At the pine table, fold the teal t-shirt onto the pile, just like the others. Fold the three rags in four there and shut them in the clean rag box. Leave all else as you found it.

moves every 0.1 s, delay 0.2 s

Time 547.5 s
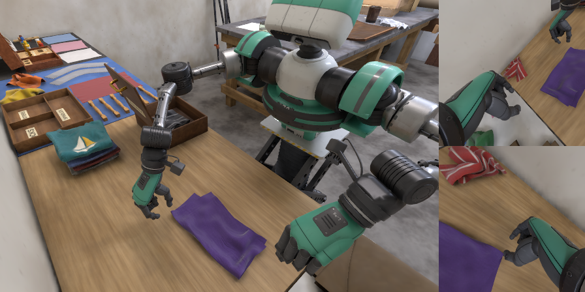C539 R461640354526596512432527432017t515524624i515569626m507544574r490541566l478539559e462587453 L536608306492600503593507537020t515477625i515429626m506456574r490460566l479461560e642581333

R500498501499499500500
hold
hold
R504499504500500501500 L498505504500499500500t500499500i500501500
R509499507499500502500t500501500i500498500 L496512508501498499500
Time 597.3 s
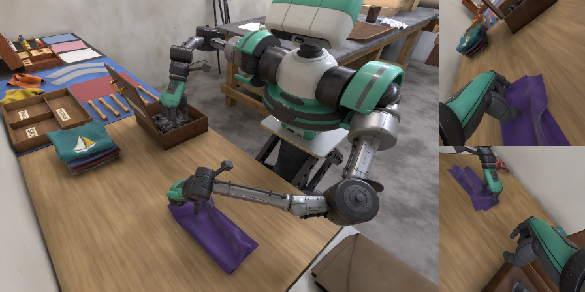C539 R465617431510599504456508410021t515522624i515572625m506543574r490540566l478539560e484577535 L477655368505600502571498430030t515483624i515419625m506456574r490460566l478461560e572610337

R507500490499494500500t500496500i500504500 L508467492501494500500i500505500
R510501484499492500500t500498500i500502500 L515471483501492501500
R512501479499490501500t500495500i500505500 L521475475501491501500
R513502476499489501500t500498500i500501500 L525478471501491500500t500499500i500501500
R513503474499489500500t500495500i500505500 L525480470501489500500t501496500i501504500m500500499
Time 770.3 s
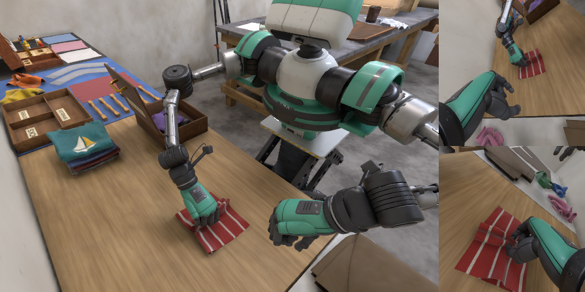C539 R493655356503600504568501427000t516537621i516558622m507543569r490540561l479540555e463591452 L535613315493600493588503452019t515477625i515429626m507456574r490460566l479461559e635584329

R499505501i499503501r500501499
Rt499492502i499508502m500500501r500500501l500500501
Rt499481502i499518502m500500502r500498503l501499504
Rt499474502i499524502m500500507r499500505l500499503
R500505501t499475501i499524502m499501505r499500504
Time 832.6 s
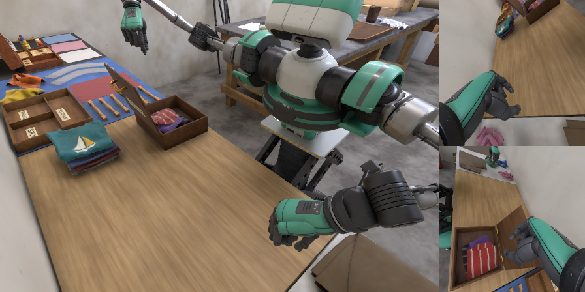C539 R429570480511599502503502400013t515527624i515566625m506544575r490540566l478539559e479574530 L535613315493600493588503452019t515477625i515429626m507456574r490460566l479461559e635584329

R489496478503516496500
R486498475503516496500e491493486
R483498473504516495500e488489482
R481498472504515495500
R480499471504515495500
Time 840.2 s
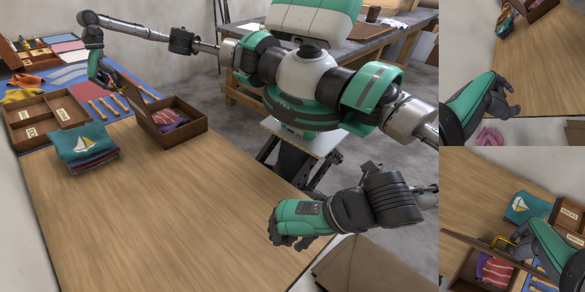C539 R409594449554583514436552443000t516540623i517553624m506545563r490542556l478542551e462571503 L535613315494600494588503452019t515477625i515429626m507456574r490460566l479461559e635584329

R515494513497500503500i501496499r500500501
R516495513497500503500t501502499i500497499m500500502r500499501
R516496513497500503500t501502500m500499502r500499502l500500501
R516497513497500503500t500501500i500498499m500499503l500500502
R516498513497500503500r500500502
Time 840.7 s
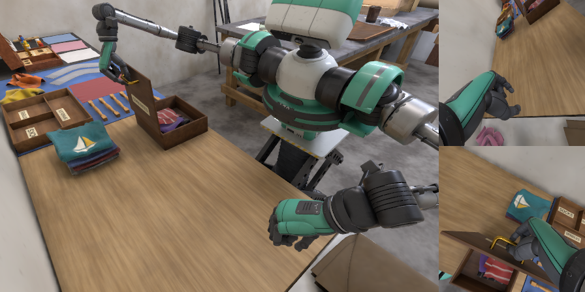C539 R416591455550586510434545441000t515540623i517553625m506545564r490542557l479541552e467573515 L535613315493600494588503452019t515477625i515429626m507456574r490460566l479461559e635584329

R516499513497500503500t500501500i500499500m500500502l501499502
R516500513497500503500i500500501m500500502r500499502
R515501513497500503500t501500500m500500502l500499502
R515501513497500503500t500501500m500500502r500499502
R516502513497500503500t499500500i500501500m500500502l500500502
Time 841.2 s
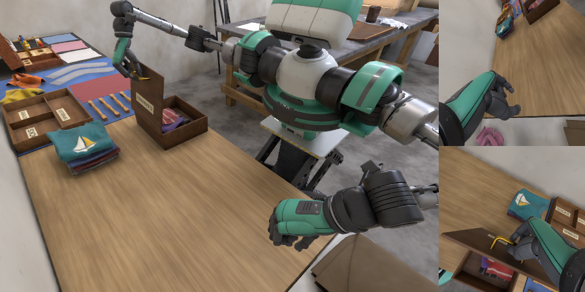C539 R424591462544590505431538438000t515539624i516554625m506544568r490542560l479540555e476575527 L535613315493600494588503452019t515477625i515429626m507456574r490460566l479461559e635584329

R516503513497500503500t500501500i500499500m500500502r500500502
R515504512497500503500t500499500i500501500m500500502
R515505512497500503500t500498500i500502500m500500504r500499503l500499502
R515506512497500503500r500500502l500499502
R510504509t500499500r500500502l500500502
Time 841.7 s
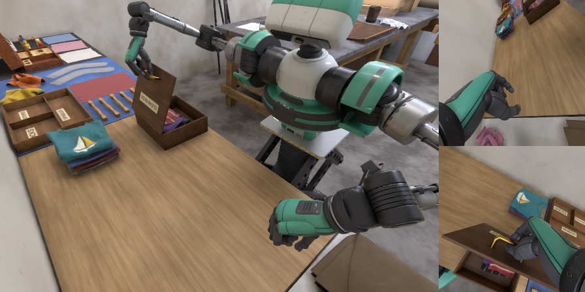C539 R432592469539592500429530436000t515539624i516554626m506544571r490541563l479540557e487577537 L535613315493600494588503452019t515477625i515429626m507456574r490460566l479461559e635584329

R504501504
hold
hold
R503501502499500501500t500501500
R506503505
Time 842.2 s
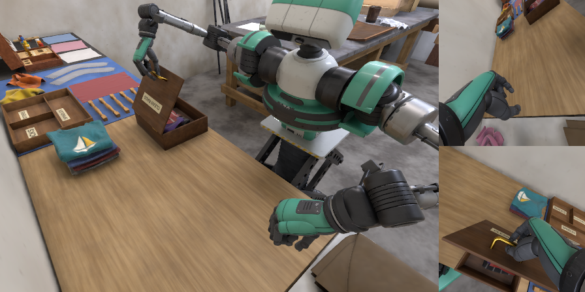C539 R436594473536593498428526436000t515536624i516556626m506544574r491540566l478539560e494578542 L535613315493600493588503452019t515477625i515429626m507456574r490460566l479461559e635584329

R510506508498500502500t500502500
R513508510497500503500
R513508511497500503500t500502500
R513509510497500503500
R512510510497500503500t501502499
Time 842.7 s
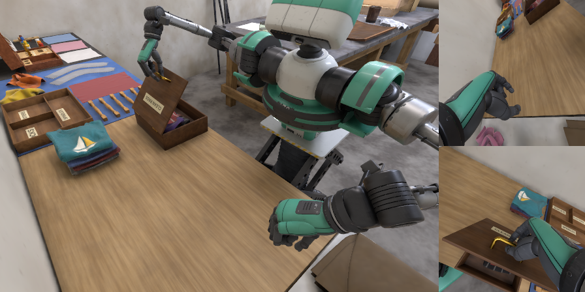C539 R440596476533594495427522435000t515536625i516556626m506544574r491540566l478539560e501580545 L535613315493600493588503452019t515477625i515429626m507456574r490460566l479461559e635584329

R512510510497500503500
R512510509498500502500
R512511508499500501500t500502500
R510512508499500501500t500502500
R510513508
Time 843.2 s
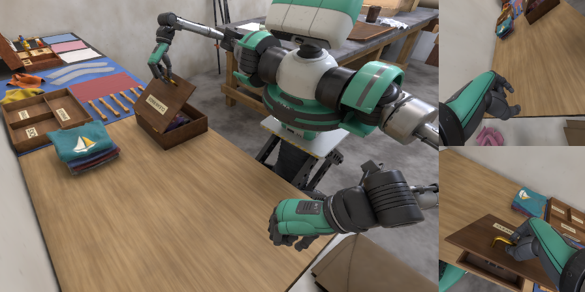C539 R446602482528596490426515434000t515537624i516556626m506544574r491540566l478539560e514583550 L535613315493600493588503452019t515477625i515429626m507456574r490460566l479461559e635584329

R510513508e516507501
R509513508e515507501
R509514507t500502499e514506500
R509514507
R508515506
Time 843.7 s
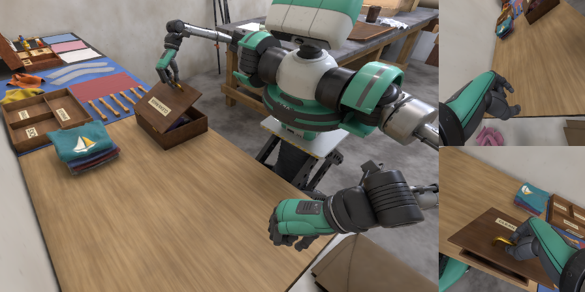C539 R451609486527596490426514434000t515537625i516556626m506544574r491540566l478539560e523586551 L535613315494600494588503452019t515477625i515429626m507456574r490460566l479461559e635584329

R507514506
R507515506
R507515505
R505513504
R503509502
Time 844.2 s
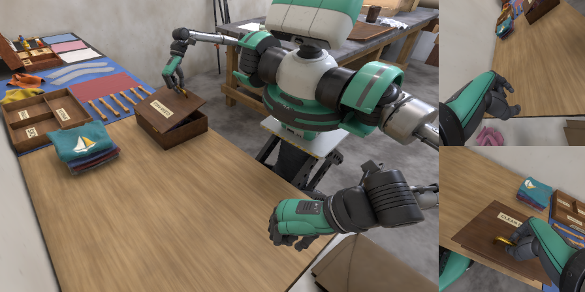C539 R455617490527596490426514434000t515537624i516556626m506544574r491540566l478539560e532588551 L535613315493600493588503452019t515477625i515429626m507456574r490460566l479461559e635584329

R501504501
hold
hold
hold
R500500500
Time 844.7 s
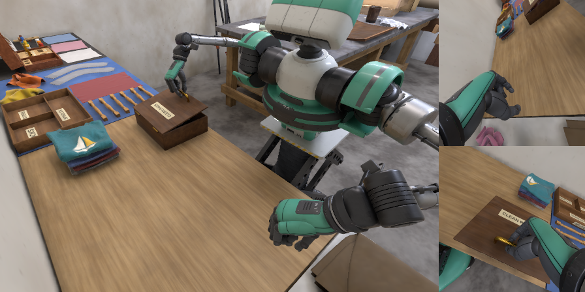C539 R457622491527596490426514434000t515537624i516556626m506544574r491540566l478539560e535588551 L535613315493600493588503452019t515477625i515429626m507456574r490460566l479461559e635584329

R500501500
R501502500
R501503501
R502504501
R502504501
R501504500499500499500
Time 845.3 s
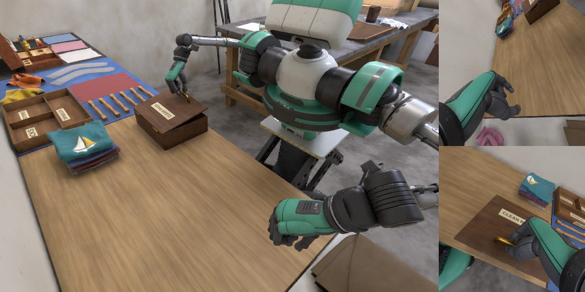C539 R457623492527596490426514434000t515537624i516556626m506544574r491540566l478539560e535588551 L535613315493600493588503452019t515477625i515429626m507456574r490460566l479461559e635584329

R501504500
R501504500t501503500
R501504500
R501504500
R501505500t502504499
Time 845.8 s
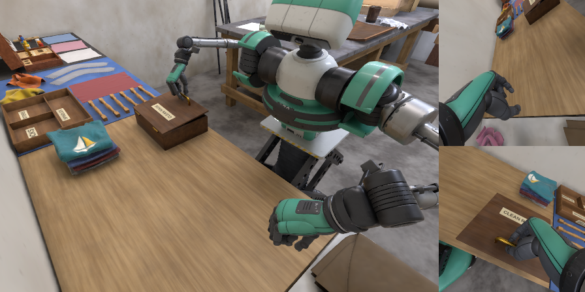C539 R458625492528595489426514434000t514536625i516556626m506544574r491540566l478539560e537589551 L535613315493600493588503452019t515477625i515429626m507456574r490460566l479461559e635584329

R500505499
R500505499t502504498
R500504499e502504500
R500503499t502505498
Rt502505499
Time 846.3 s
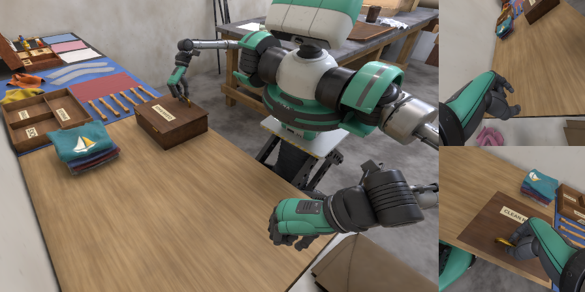C539 R458628492528595489426514434000t514536625i516556626m506544574r491540566l478539560e538589551 L535613315493600493588503452019t515477625i515429626m507456574r490460566l479461559e635584329

Rt502506499
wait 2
R500500499t503505498i500502500
R500501500t503504498i499503500
R500501500t503502498i499504500
hold
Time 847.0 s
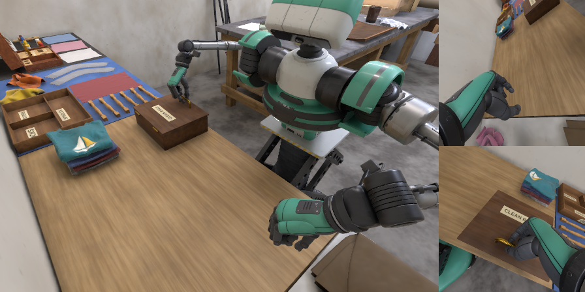C539 R459629492528595489426514434000t515536625i516556626m506544574r491540566l478539560e538590551 L535613315493600493588503452019t515477625i515429626m507456574r490460566l479461559e635584329

R500500500t501498499i499504500
Rt501497500
Rt500497500
Rt499495501i500503500
R501500500i500503500
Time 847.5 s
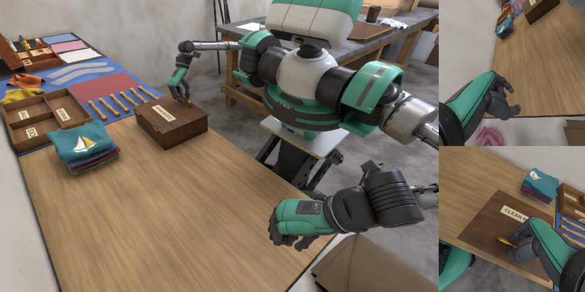C539 R459630492528595489426514434004t517534623i515561625m506544574r491540566l478539560e538590550 L535613315493600493588503452019t515477625i515429626m507456574r490460566l479461559e635584329

Rt499496501
hold
Rt499497500i500503500
R500499500t499497500
R499496501t499498500
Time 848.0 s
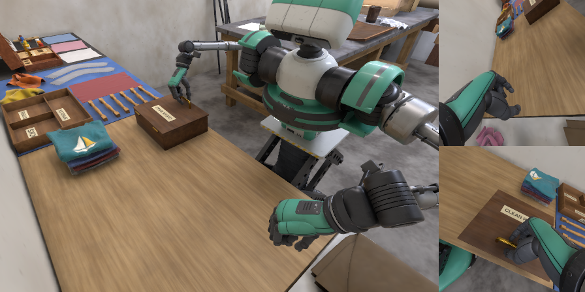C539 R459630492528595489426514434011t516528624i515565625m506544574r491540566l478539560e539590550 L535613315493600493588503452019t515477625i515429626m507456574r490460566l479461559e635584329

R498486502t500497500i500504500
R496476502i500503500
R496472501500500501500t500496500i499504500
R497472499500500503500t500498500e494502500
R498473497501500504500t500496500i500504500
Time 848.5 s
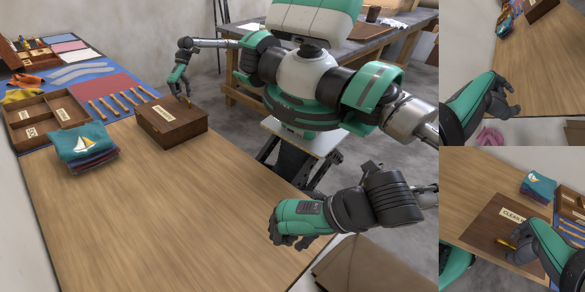C539 R458626493528595489426514434016t515525624i516569625m506544574r491540566l478539560e537589551 L535613315493600493588503452019t515477625i515429626m507456574r490460566l479461559e635584329

R499474495501500504500t500498500i500502500
R499475493500500505500t500496500i500503500
R499475491500500505500
R500475488500499505500t500496500i500503500
R500476486500499505500t500498500
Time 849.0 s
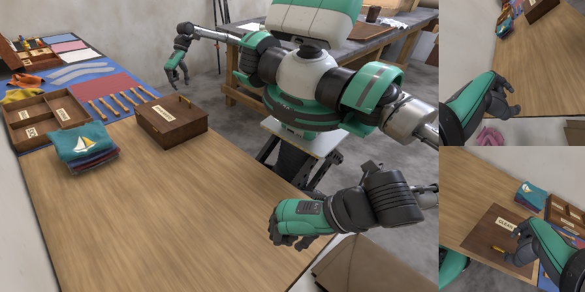C539 R457610491521597490425509434023t515520624i515574625m506544574r491540566l478539560e535589551 L535613315493600493588503452019t515477625i515429626m507456574r490460566l479461559e635584329

R500476485500500505500t500497500i500503500e489499501
R501477484500500505500e486499500
R501482486500500504500t500498500i500502500e488498500
R501487489500500503500e491498500
R500493494i500501500
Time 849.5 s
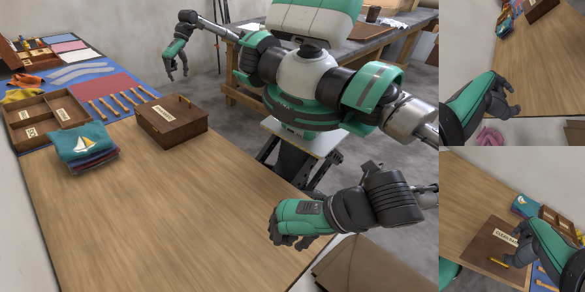C539 R457597483511599490425502434030t515516624i515578626m506544574r491540566l478539560e529587551 L535613315493600493588503452019t515477625i515429626m507456574r490460566l479461559e635584329

hold
hold
hold
hold
R501498499t500499500 L501498501500499500500
R502497498t500497500i500502500 L502497502t500502500i500498500
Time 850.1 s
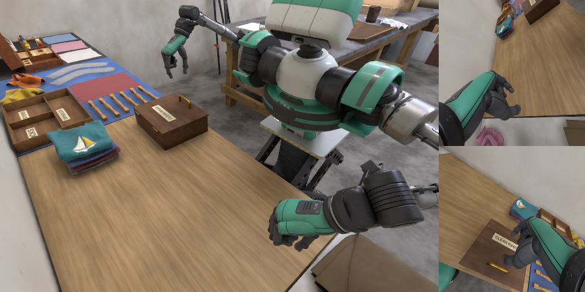C539 R457593480509599490425500434031t515515624i515579625m506544574r491540566l478539560e526587551 L535613315493600493588503452019t515477625i515429626m507456574r490460566l479461559e635584329

R503495498500499501500 L504495503500498500500t500503500i500497500
R503494497500498502500i500502500 L505494504501497500500t500502500i500498500
R503493496t501497500i500503500 L505493504501496500500t500504500i499496500
R504493496500499501500 L505493504500496500500t500502500i499499500
R504493496500499501500t500496500i500504500 L505494504500497500500t500505500i500495500
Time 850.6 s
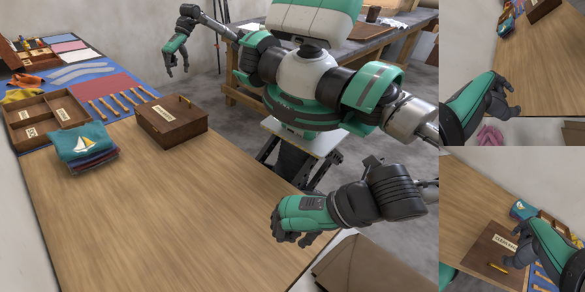C539 R458591479507599490426498433035t514512624i515581625m506544574r491540566l478539560e526587551 L536611316494600494589503455023t515479625i515427626m507456574r490460566l479461559e637583330

R504493497499498502500t500498500i500502500 L505494505500497500500t500501500i500499500
R503493497t500496500i500504500 L505493505500497501500t500506500i500494500
R503493497500499501500 L506493504501496501500t500502500i500499500
R503493496500499501500t500496500i500504500 L506493504501497500500t500506500i500494500
R503494496499499502500 L505493504500497500500t500502500i500499500
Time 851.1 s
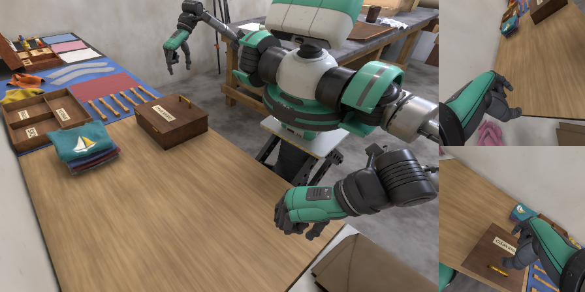C539 R460588477505599489428496431042t515508624i515585626m506544574r491540566l478539560e525587551 L539608319493600493592504461029t515484625i515422626m506456574r490460566l479461559e640581332

R503494496499498502500t500496500i500504500 L505493504500497500500t500507500i500494500
R504493497 L505494504501496500500t500502500i500498500
R504493497500499501500t500496500i500503500 L505494504501497500500t500507500i500493500
R503493496500499502500t500497500i500503500 L505493505500497500500t500503500i500496500
R503493496t500496500i500503500 L505493504500497500500t500507500i500493500
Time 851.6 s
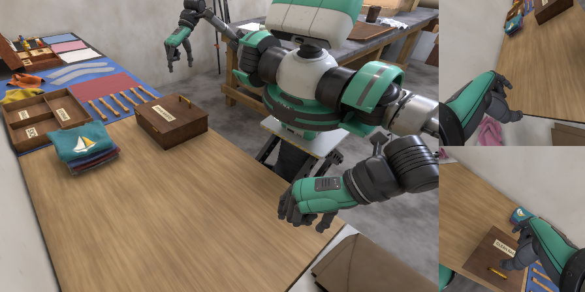C539 R462584476503599488430494429050t515503624i515591626m506544574r491540566l478539560e523586551 L541604321493600494594504467040t514491625i515416626m506456574r490460566l479461559e644578334

R504493496500499501500i500503500 L505493504500496500500
R504494497500498501500t500497500i500503500 L505493504501496500500t500506500i500495500
R503493497499498502500t500497500i500503500 L505493504501497500500t500505500i500496500
R503493496t500497500i500503500 L505493505500497500500t500505500i500495500
R503493496500499501500t500497500i500503500 L505493504500497500500t500504500i500496500
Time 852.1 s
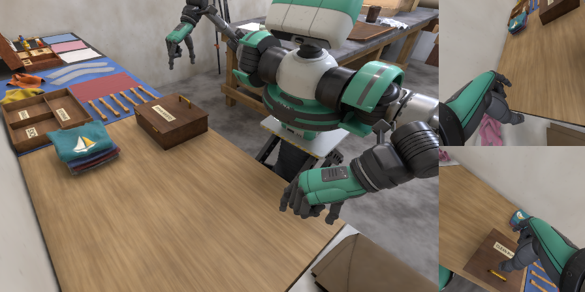C539 R464581474500599488431492428058t515497624i515596626m506544574r491540566l478539560e521586551 L544601323494600494596505473052t514499625i515407626m506456574r490460566l479461559e647576337

R503494496500498501500t500497500i500503500 L505494504500497500500t500504500i500496500
R503493497500498502500t500497500e494501499 L505494504501497500500t501504499i501496499
R504493497t500497499i500502499e493502499 L505493504501496500500t501503499
R504493496499499501500t500497499i500504499 L505493504500496500500t500504499i500495499
R503493496499499501500t500497499i500505498 L505493505500497500500t500504499
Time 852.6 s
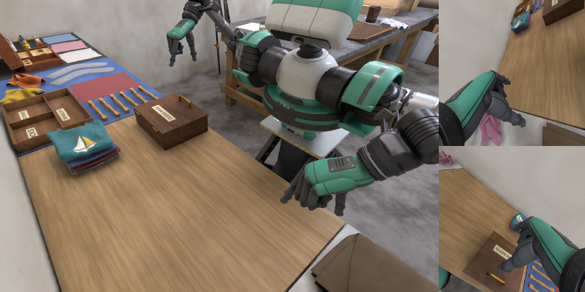C539 R465577472498599488434489426065t515492624i515600625m506544574r491540566l478539560e519586550 L547597326494600494598505479063t515506625i515400626m506456574r490460566l479461559e650575339

R503494497500499502500t500499500i500504499 L505493504500497501500t500502500i500496499
R503495497500499502500t500498500i500504499 L504495503t500502499i500497499
R502496498 L503496503500498500500
hold
R500499500
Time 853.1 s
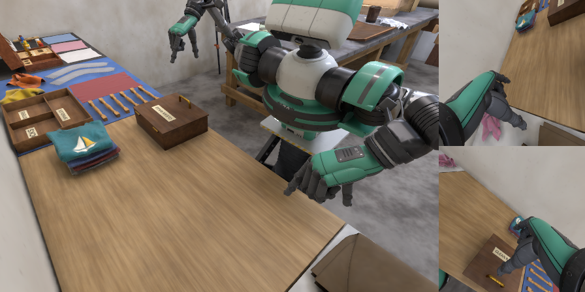C539 R467574470495599487435487425070t515489623i515603624m506544574r491540566l478539560e517585550 L549594328493600494599506484070t515512623i515396624m506456574r490460566l479461559e653573342

hold
hold
hold
hold
hold
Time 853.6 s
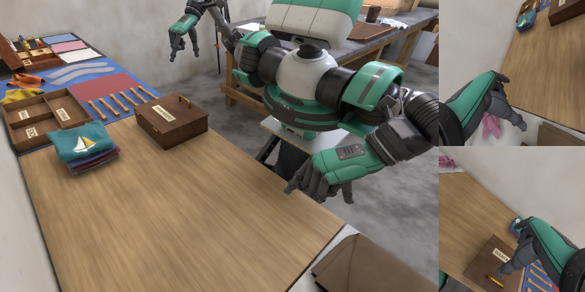C539 R467573470495599487436486425072t515488623i515605624m506544574r491540566l478539560e516585550 L549593328493600494599506485072t515512623i515394624m506456574r490460566l479461559e653573342

hold
hold
hold
hold
hold
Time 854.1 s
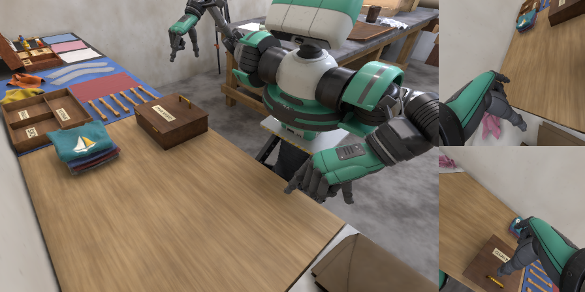C539 R467573470495599487436486425072t515488623i515605624m506544574r491540566l478539560e516585550 L549593328493600494599506485072t515512623i515394624m506456574r490460566l479461559e653573342

done
